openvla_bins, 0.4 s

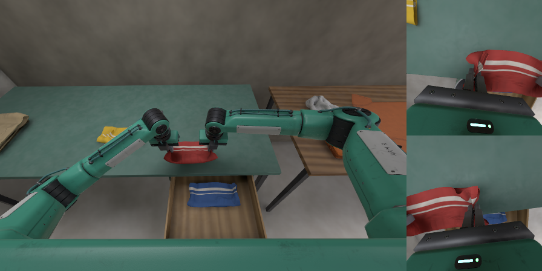R 34 59 733, -5 52 85, 100 2 5, 4. L -149 63 731, 6 53 85, 100 -3 -5, 5. Base. Head 0 50. Camera 1505, 0 -64 -77

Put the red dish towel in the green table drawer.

149 157 104 126 128 128 1 149 157 104 126 128 128 10 128 128 128 128 128
